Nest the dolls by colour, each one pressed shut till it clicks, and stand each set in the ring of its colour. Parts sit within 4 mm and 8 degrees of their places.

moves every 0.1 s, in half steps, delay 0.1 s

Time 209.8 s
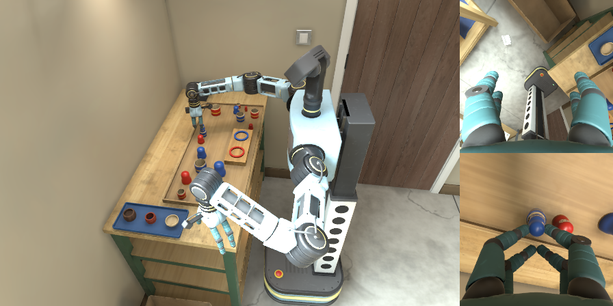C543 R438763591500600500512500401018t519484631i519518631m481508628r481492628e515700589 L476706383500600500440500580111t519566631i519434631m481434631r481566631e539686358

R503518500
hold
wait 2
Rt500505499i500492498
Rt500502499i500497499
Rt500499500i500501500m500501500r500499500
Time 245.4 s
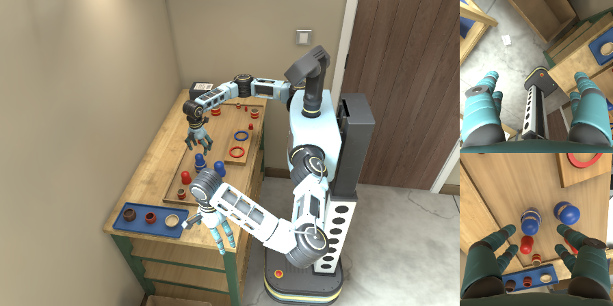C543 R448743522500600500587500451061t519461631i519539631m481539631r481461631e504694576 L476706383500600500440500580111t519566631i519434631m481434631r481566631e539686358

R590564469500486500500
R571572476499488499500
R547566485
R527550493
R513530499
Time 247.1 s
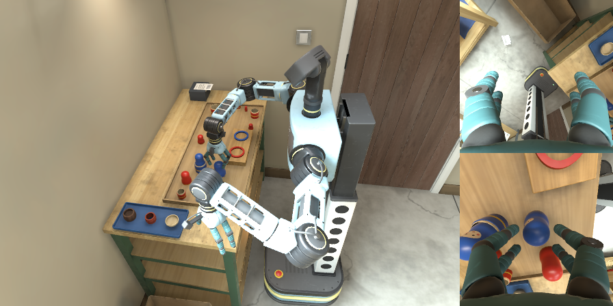C543 R468761514500600500592500461050t519467631i519534631m481534631r481466631e508703580 L476706383500600500440500580111t519566631i519434631m481434631r481566631e539686358

R503528500t500505500i500495500m500495500r500505500
R503518500t500506500i500495500m500495500r500505500
Rt500506500i500495500m500495500r500505500
R503502503t500506500i500494500m500495500r500505500
R503500503t500501500i500499500m500495500r500505500
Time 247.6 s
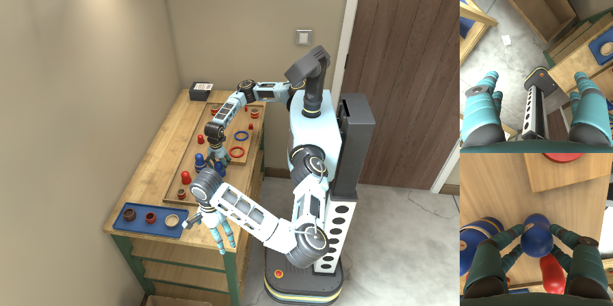C543 R468767514500600500592500461035t519475631i519527631m481527631r481473631e509706580 L476706383500600500440500580111t519566631i519434631m481434631r481566631e539686358

Rm500501500r500505500
Rm500501500r500502500
Rt500512496i500483495m500484495r500514495
Rt500522492i500468487m500468487r500528488
Rt500528488i500459479m500459479r500537480
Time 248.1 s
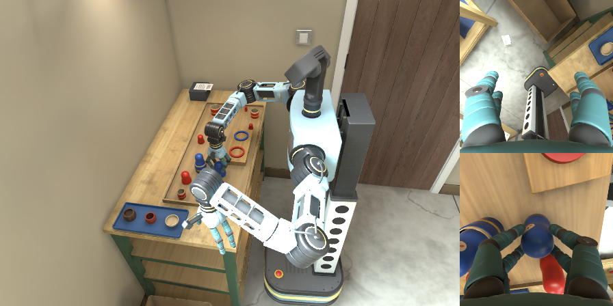C543 R468767515500600500592500461033t519477631i519526631m481526631r481477631e509706580 L476706383500600500440500580111t519566631i519434631m481434631r481566631e539686358

R501494501
R501488501t499526488m500462480
R501474501
R501460501
R503440503
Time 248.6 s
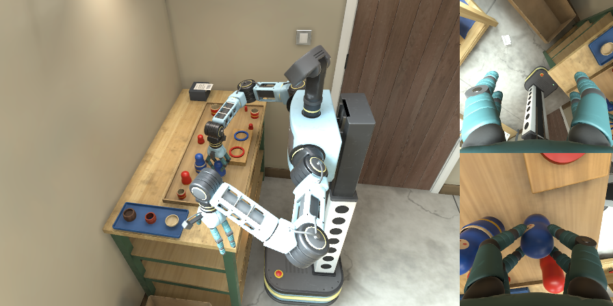C543 R468765514500600499592500461029t519479630i519524631m481523631r481479630e509705580 L476706383500600500440500580111t519566631i519434631m481434631r481566631e539686358

R503422503
R499404501
R491392503
R473392504
R453400506
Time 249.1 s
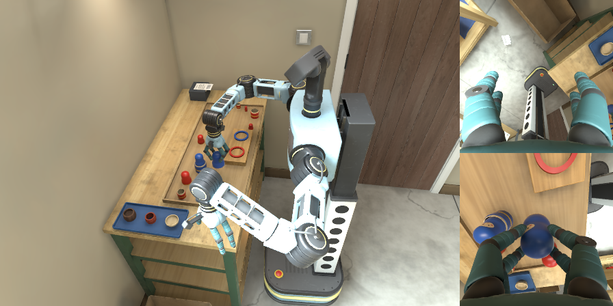C543 R468748515499600499592500460029t519479630i519524631m481523631r481479630e508698580 L476706383500600500440500580111t519566631i519434631m481434631r481566631e539686358

R426428510
R408458514
R404488515
R412506516501500501500
R436518512
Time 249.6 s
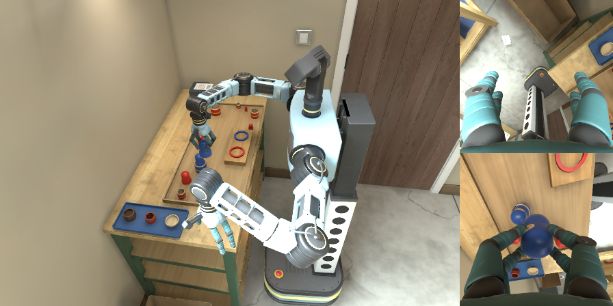C543 R452734517501600499592499461029t519479630i519524631m481523631r481479630e503691573 L476706383500600500440500580111t519566631i519434631m481434631r481566631e539686358

R460522508
R480518505
hold
R497504503
hold
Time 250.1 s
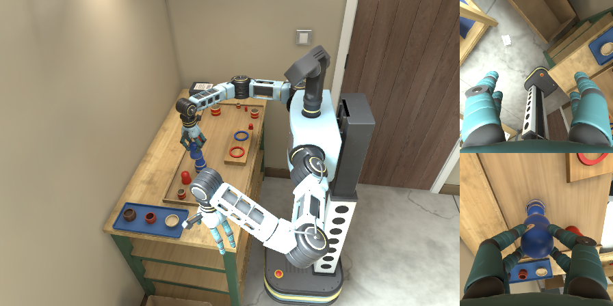C543 R443737518500600500592500461029t519479630i519524631m481523631r481479630e500692568 L476706383500600500440500580111t519566631i519434631m481434631r481566631e539686358

hold
hold
hold
R508502517t499529487i501457475m501458475r501540476
R512506530t499529485i501456473m501457473r501541474
R514510534m501456473
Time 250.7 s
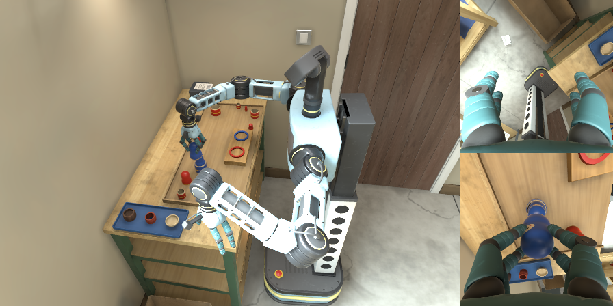C543 R442738518500600500592500461029t519479630i519524631m481523631r481479630e501692568 L476706383500600500440500580111t519566631i519434631m481434631r481566631e539686358

R512514527
R507520516
R504526507
R503534503
R503540503
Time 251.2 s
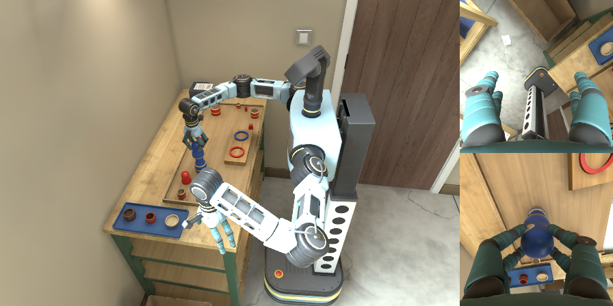C543 R444741523500600500592500461028t519479630i519524631m481523631r481479630e503694573 L476706383500600500440500580111t519566631i519434631m481434631r481566631e539686358

R503546503
R503546503
R503542500
R503536500
R501528501
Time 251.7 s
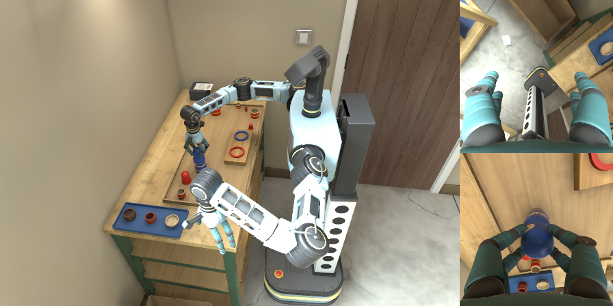C543 R444751523500600500592500461028t519479630i519524631m481523631r481479630e503698573 L476706383500600500440500580111t519566631i519434631m481434631r481566631e539686358

R503524503
R503518503
R503518503
R501518501
hold
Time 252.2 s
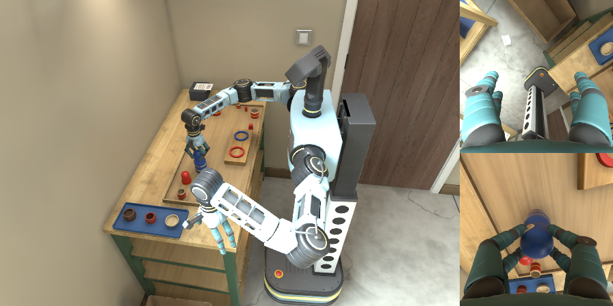C543 R444755523500600500592500461028t519479630i519523630m481523630r481479630e503700572 L476706383500600500440500580111t519566631i519434631m481434631r481566631e539685358

hold
Rt499531485m500458475r500542474
hold
Rt499528487i500460477m500460478r500540477
R503500503t499524490i500465483m500466483r500534483
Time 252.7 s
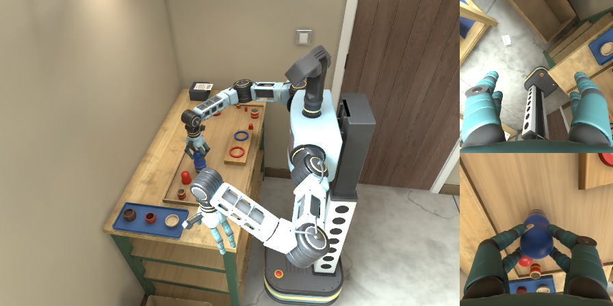C543 R444756523500600500592500461028t519478630i519523630m481522630r481478630e503700572 L476706383500600500440500580111t519566631i519434631m481434631r481566631e539685358

R503488503t499521492i500469486m500470486r500530486
R506474506t499519494i500472489m500473489r500527489
R510460510t499518494i500474490m500475490r500525490
R528450526t499517495i500476491m500476491r500523491
R546450542t499516495i500477492m500478492r500522492
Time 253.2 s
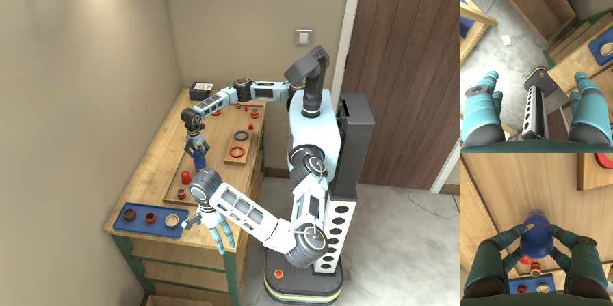C543 R444753524500600500592500461029t519478630i519524631m481523630r481478631e504699573 L475706383501600500440500580111t519566631i519434631m481434631r481566631e539686358

R564456563t499515495i500478492r500521492
R578462578m500479492
R586470586i500479493m500479493r500520493
R589476589t499514496m500480493
R592482589r500519493e588486579
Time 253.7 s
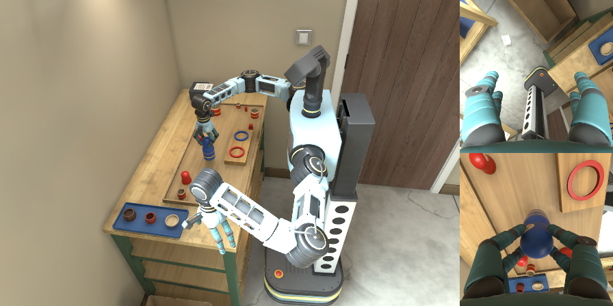C543 R457744536499600500592501461030t519478630i519524631m481523631r481478631e514696589 L476706383500600500440500580111t519566631i519434631m481434631r481566631e539686358

R592486589e594484574
R592488589
R591490590
R591492591
R591494588
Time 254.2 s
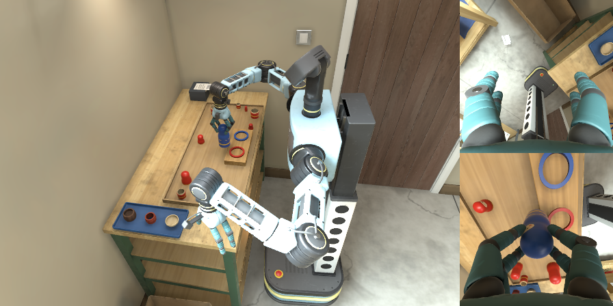C543 R477741555499600500592501461030t519478631i519524631m481523631r481478631e535693605 L476706383500600500440500580111t519566631i519434631m481434631r481566631e539686358

R584498580
R572500569
R554506553
R538510536
R522510520
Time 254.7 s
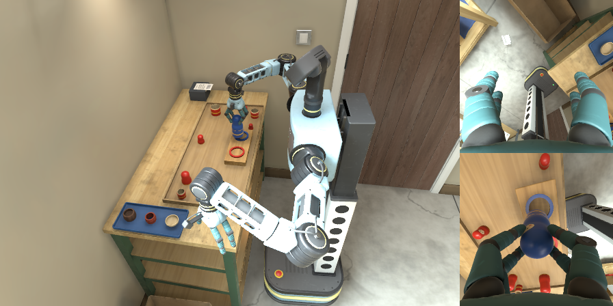C543 R493740571499600500592501461030t519478631i519524631m481523631r481478631e559690611 L476706383500600500440500580111t519566631i519434631m481434631r481566631e539685358

hold
hold
hold
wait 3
R504502504
R506506509
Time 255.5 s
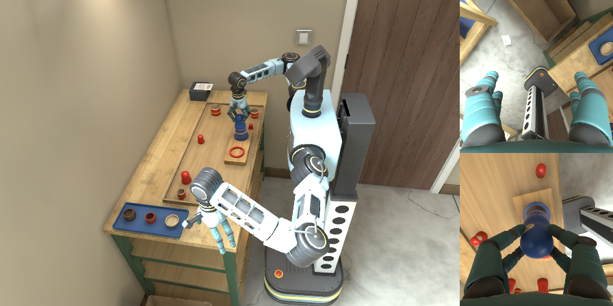C543 R496742574500600500592500461030t519478631i519524631m481523631r481478631e563690611 L476706383500600500440500580111t519566631i519434631m481434631r481566631e539685358

R507510510
R506514509
R504520504
R501526501
R503524500
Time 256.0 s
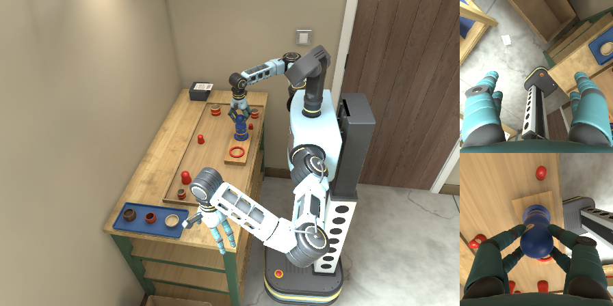C543 R496744576500600500592500461030t519478631i519524631m481523631r481478631e564690611 L476706383500600500440500580111t519566631i519434631m481434631r481566631e539685358

R503518500
hold
hold
hold
Rt500507498i500489497m500490497r500509497
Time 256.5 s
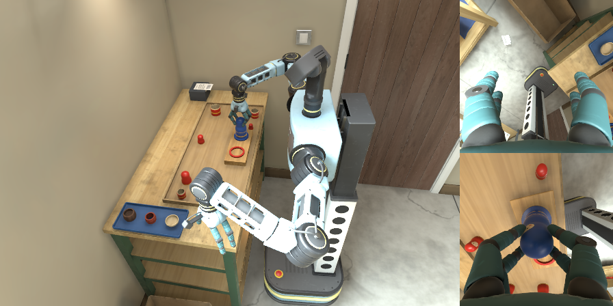C543 R496748576500600500592500461032t519477631i519525631m481524631r481477631e564690611 L476706383500600500440500580111t519566631i519434631m481434631r481566631e539685358

Rt500501500i500501500m500501500r500501500
Rt500498500i500502500m500502500r500498500
Rt500496500i500504500m500504500r500496500
Rt500491500i500508500m500508500r500490500
Rt499490500i500508500m500509500r500490500
Rt499494500i500505500m500505500r500493500
Ri500501500r500497500
hold
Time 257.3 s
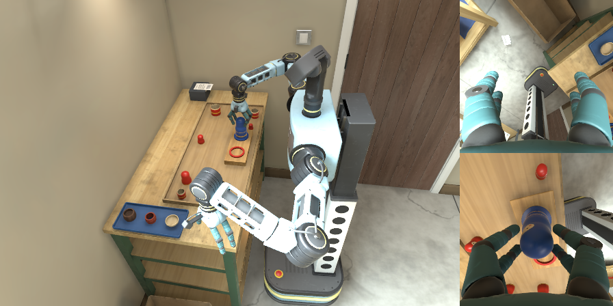C543 R496748576500600500592500461050t519467631i519533631m481533631r481467631e564690611 L476706383500600500440500580111t519566631i519434631m481434631r481566631e539685358

hold
R501494501
R501488501
R501476501
R501464499
R501446501
R503426503
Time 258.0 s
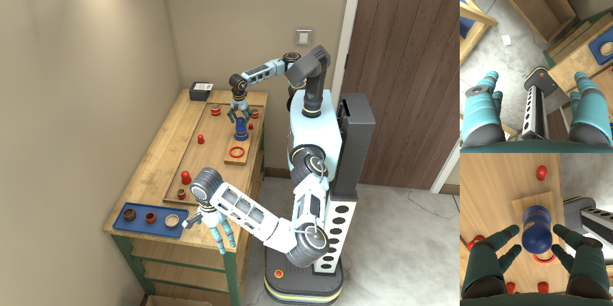C543 R496745576500600500592500461050t518467631i519533631m481533631r481467631e564690611 L476706383500600500440500580111t519566631i519434631m481434631r481566631e539685358

R504422527500508500500
R506430558500520500500
R508460592500530500500
R508496612500536500500
R509530619501540499500
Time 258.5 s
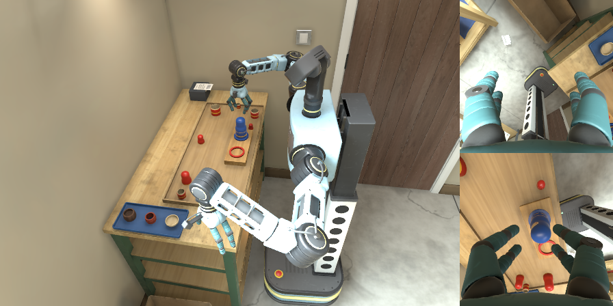C543 R497730584499600500588500452050t518467631i519533631m481533631r481467631e568688611 L476706383500600500440500580111t519566631i519434631m481434631r481566631e539685358

R509552619501540499500
R510564616501540499500
R508568612501538501500
R510572610501538501500e507508499
R510574608503536500500
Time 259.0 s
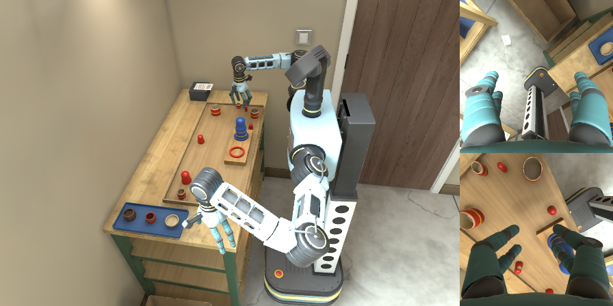C543 R498740609500600499570499429050t518467631i519533631m481533631r481467631e575687611 L476706383500600500440500580111t519566631i519434631m481434631r481566631e539685358

R510576608503536500500
R508578606503536500500
R508576601503534500500
R507570591503530500500
R506558569503524500500
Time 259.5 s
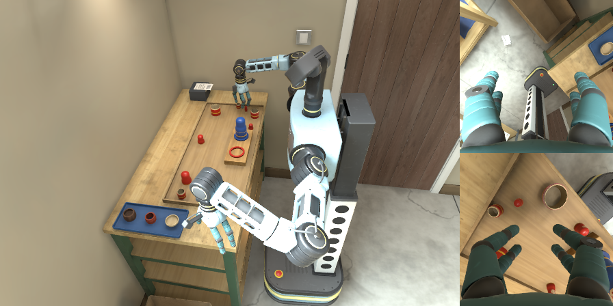C543 R500755630500600499551499414050t518467631i519533631m481533631r481467631e572689611 L476706384500600500440500580111t519566631i519434631m481434631r481566631e539685358

R505546548503516500500
R504532527503510503500
R503518511
R501508504
hold
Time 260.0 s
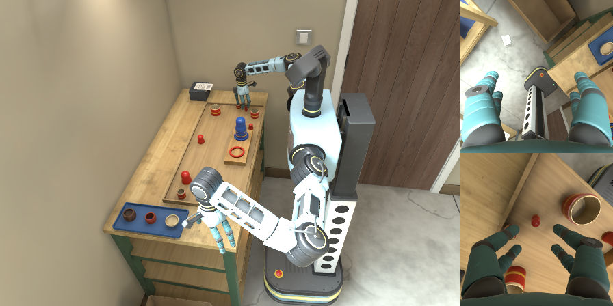C543 R501766643500600499538499407050t518467631i519533631m481533631r481467631e567691611 L476706384500600500440500580111t519566631i519434631m481434631r481566631e539685358

hold
hold
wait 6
R501506499t500512500i500488500m500488500r500512500
R503516497
R503524497t500512500i500488500m500488500r500512500
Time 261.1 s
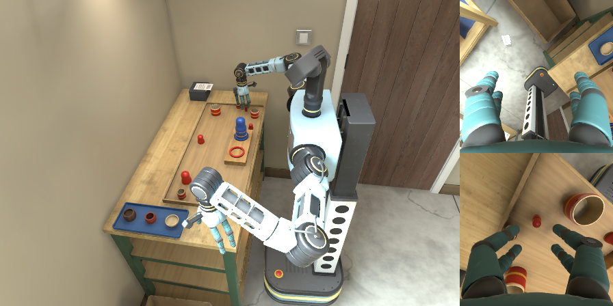C543 R500767643499600500538500407045t518469631i519531631m481531631r481469631e567691611 L476706384500600500440500580111t519566631i519434631m481434631r481566631e539685358

R501528499t500512500i500488500m500488500r500512500
R501522499t500512500i500488500m500488500r500512500
R501514499t500501499i500497499m500497499r500502499
R501506499500500500500t500503499i500493498m500494498r500506498
hold
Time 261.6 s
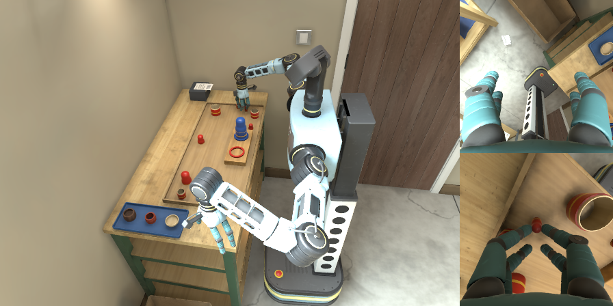C543 R500772643500600500538500407013t518486631i519515631m481514631r481486631e566692611 L476706384500600500440500580111t519566631i519434631m481434631r481566631e539685358

Rt500504499r500505499
Rt500504499
hold
Rm500499500
R501494499
R501488499
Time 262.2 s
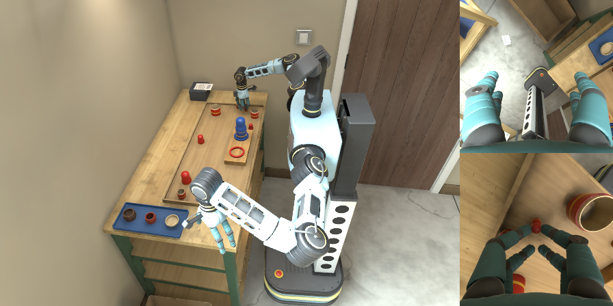C543 R500772643500600500538500407011t518486631i519514631m481510629r481490629e566692611 L476706384500600500440500580111t519566631i519434631m481434631r481566631e539685358

R500474500
R497458503
R483442514
R467436526
R448448539
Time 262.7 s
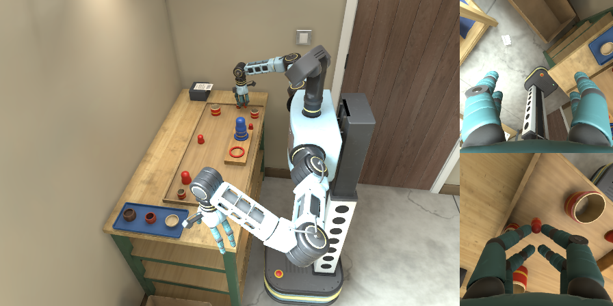C543 R499764644500600500538500407011t518486631i519514631m481510629r481490629e566691611 L476706384500600500440500580111t519566631i519434631m481434631r481566631e539685358

R438468546
R447492537
R463508525
R483512511
R494508506
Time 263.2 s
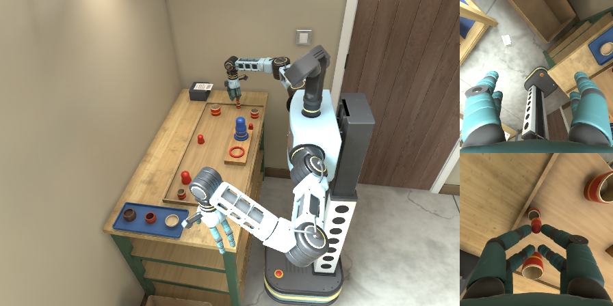C543 R488760652500600499538499407011t518486631i519514631m481510629r481490629e552694610 L476706384500600500440500580111t519566631i519434631m481434631r481566631e539685358

hold
hold
hold
hold
hold
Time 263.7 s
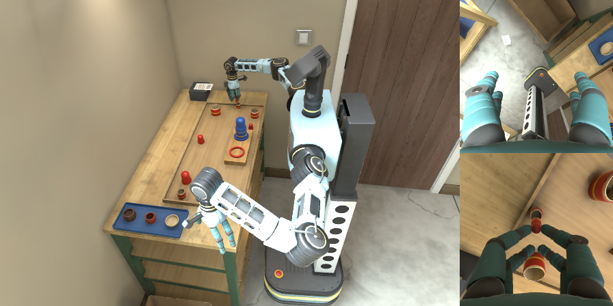C543 R487761652500600500538500407011t518486631i519514631m481510629r481490629e550695610 L476706384500600500440500580111t519566631i519434631m481434631r481566631e539685358

hold
R507502502
R510506502
R511514503
R510518502
R507524502
R503530500
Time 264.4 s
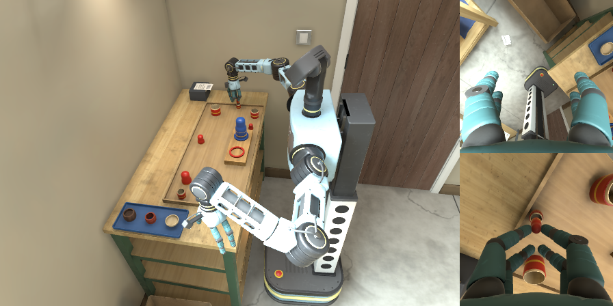C543 R489763653500600500538500407011t518486631i519514631m481510629r481490629e551695610 L476706384500600500440500580111t519566631i519434631m481434631r481566631e539685358

R501532499
R501530499
R501524499
R501516499
R501510499
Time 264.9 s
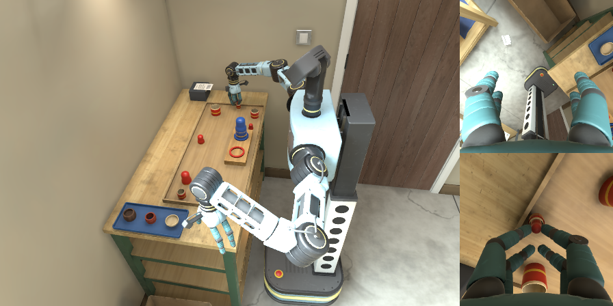C543 R489769653500600500538500407011t518486631i519514631m481510629r481490629e550697609 L476706384500600500440500580111t519566631i519434631m481434631r481566631e539685358

hold
hold
hold
hold
Rt500502499i500497499
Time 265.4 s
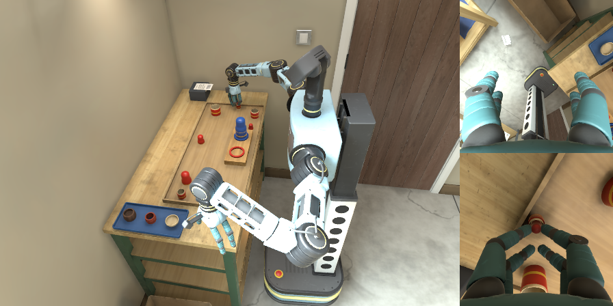C543 R489771653500600500538500407011t518486631i519514631m481510629r481490629e549697609 L476706383500600500440500580111t519566631i519434631m481434631r481566631e539685358

Rt500499500i500501500
Rt500498500i500502500m500502500r500498500
Rt500496500i500504500m500505500r500495500
Rt500491500i500510500m500511501r500489501
R503498500t500491500i500511500m500511501r500489501
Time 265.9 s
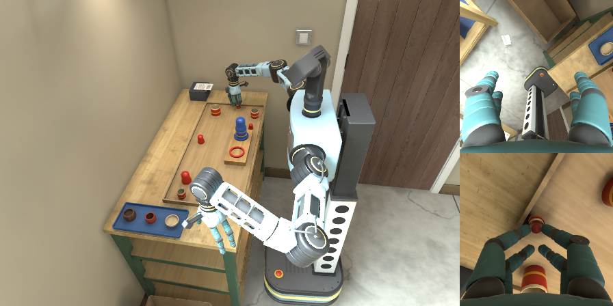C543 R489771653500600500538500407015t518484631i519516631m481511629r481489629e549697609 L476706384500600500440500580111t519566631i519434631m481434631r481566631e539685358

Rt500495500i500508500m500509501r500491501
Ri500502500m500505501r500495501
Rm500503501r500497501
hold
R501494499
R501488499
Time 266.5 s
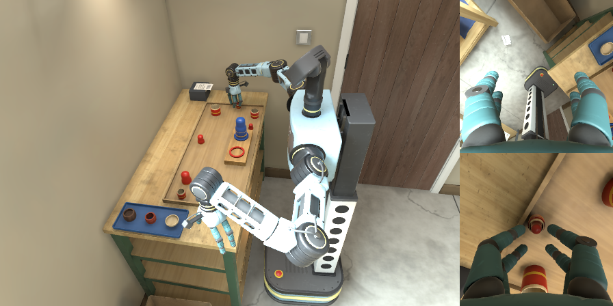C543 R489771653500600500538500407032t518476631i519524631m481523631r481477631e549697609 L476706384500600500440500580111t519566631i519434631m481434631r481566631e539685358

R503476497
R503464494500502500500
R509456478500508500500
R518456449500518500500
R528466420500530500500
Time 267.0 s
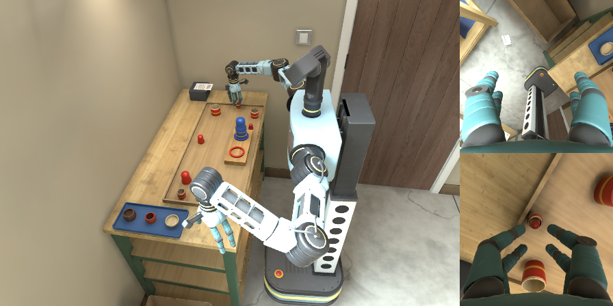C543 R489766652500600500536500407032t518476631i519524631m481523631r481477631e552696610 L476706384500600500440500580111t519566631i519434631m481434631r481566631e539685358

R537478397500538500500
R541490382499542499500
R544498376497544500500
R543504375497546500500
R544508373497546500500e552490494
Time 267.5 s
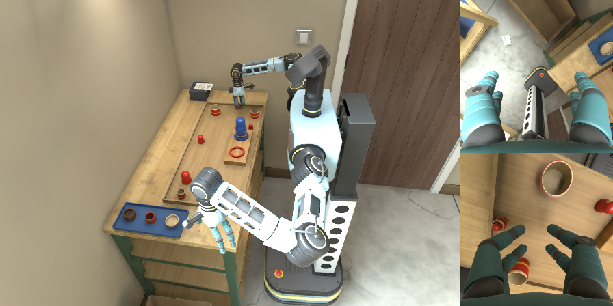C543 R496761631500600501511501401032t518476631i519524631m481523631r481477631e568690611 L476706384500600500440500580111t519566631i519434631m481434631r481566631e539685358

R541512379497544500500
R537516392497540500500
R531518414496532499500
R521520438496524499500
R515518463499514499500
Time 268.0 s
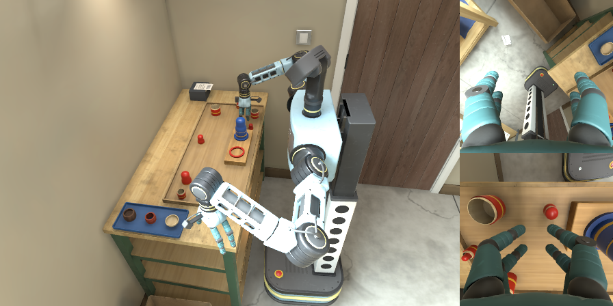C543 R504764607499600501480501402032t518476631i519524631m481523631r481477631e578687610 L476706383500600500440500580111t519566631i519434631m481434631r481566631e539685358

R509512480
R506506492
hold
hold
hold
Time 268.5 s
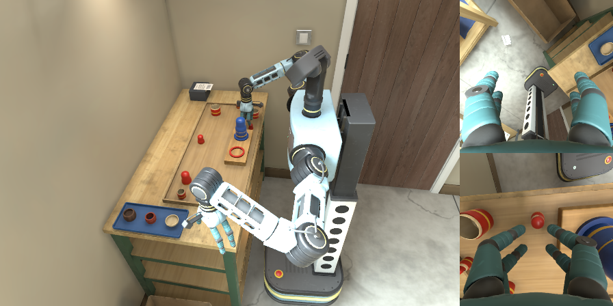C543 R506766602500600501474501404032t518476631i519524631m481523631r481477631e578687610 L476706383500600500440500580111t519566631i519434631m481434631r481566631e539685358

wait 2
R500510497
R501520496
R501532496
R503536497
R501528499499502501500
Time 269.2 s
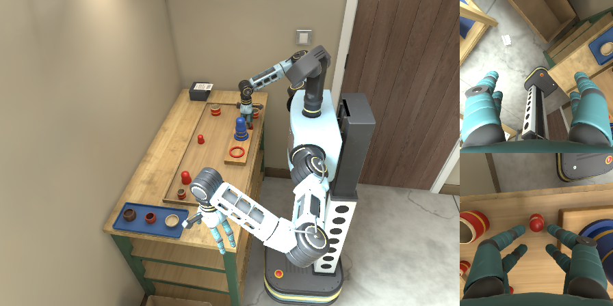C543 R506769601500600501474501404032t518476631i519524631m481523631r481477631e577688610 L476706383500600500440500580111t519566631i519434631m481434631r481566631e539685358

hold
hold
hold
Rt500505500i500495500m500495500r500505500
R503500500t500510500i500489500
Ri500490500m500495500r500505500
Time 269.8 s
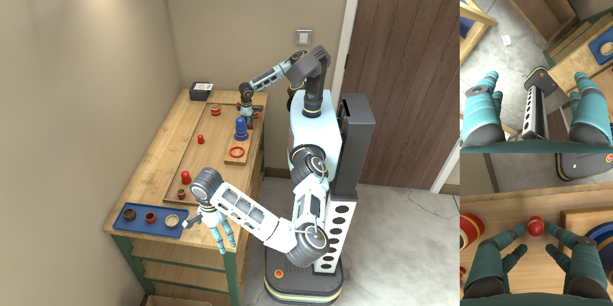C543 R506773601500600500473500404030t518477631i519523631m481523631r481477631e576688610 L476706383500600500440500580111t519566631i519434631m481434631r481566631e539685358

Rt500504500i500495500m500495500r500505500
Rt500498500i500501500m500495500r500505500
Rt500502499i500496498m500498499r500502499
Rt500507498i500491497m500495498r500505498
Rt500509498i500487496m500492497r500508497
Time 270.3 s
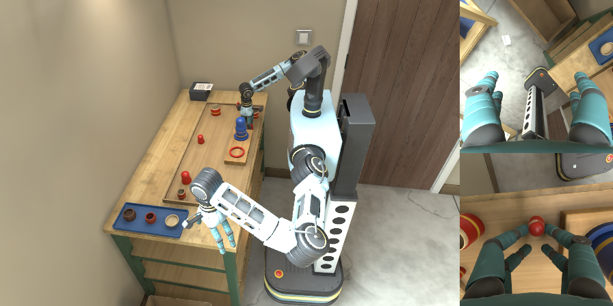C543 R506773601500600500473500404021t518481631i519519632m481516631r481484631e576688610 L476706383500600500440500580111t519566631i519434631m481434631r481566631e539685358

R500496500
R500488500
R500474503500498500500t500507497m500498499r500502499
R497460511500494500500
R490452532500488500500
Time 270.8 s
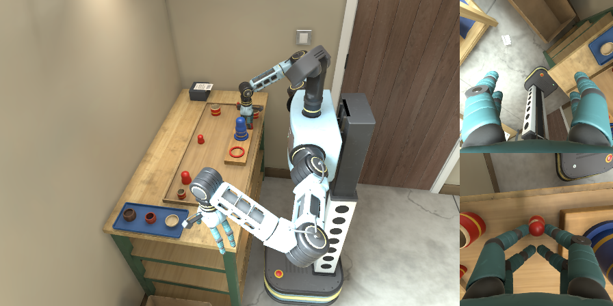C543 R505771601500600500473500404018t518483631i519518631m481508628r481492628e576688610 L476706383500600500440500580111t519566631i519434631m481434631r481566631e539685358

R481448558500478500500
R469454586500468500500
R460462605500460500500
R456472618500456500500
R454480622501456501500
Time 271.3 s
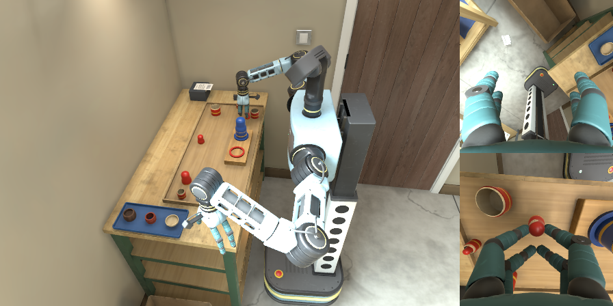C543 R501761615500600499490499400018t518483631i519518631m481508628r481492628e575688611 L476706383500600500440500580111t519566631i519434631m481434631r481566631e539685358

R456484624501454501500
R456490621503456500500
R460494611503458500500
R463500597503464500500
R473506573504472501500e434512492
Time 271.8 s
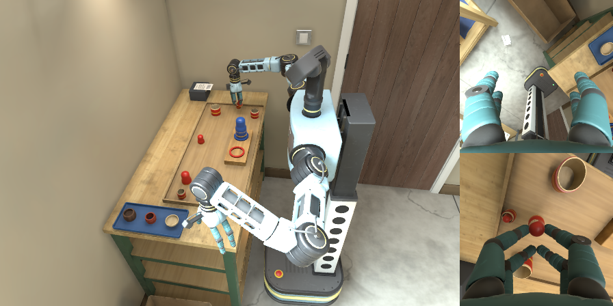C543 R491758641500600498523498403018t518483631i519518631m481508628r481492628e560692611 L476706384500600500440500580111t519566631i519434631m481434631r481566631e539685358

R482512548504480501500e452506491
R493510527
hold
hold
R500500500
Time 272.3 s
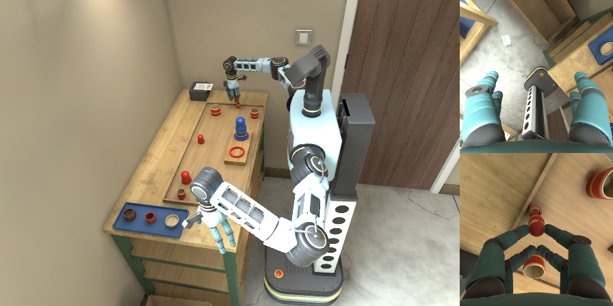C543 R487760652500600499537499407018t518483631i519518631m481508628r481492628e550694610 L476706384500600500440500580111t519566631i519434631m481434631r481566631e539685358

hold
R500500500
hold
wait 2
R508502503t500514495i500477490m500490495r500510495
R514506506t500523489i500463479m500477486r500523486
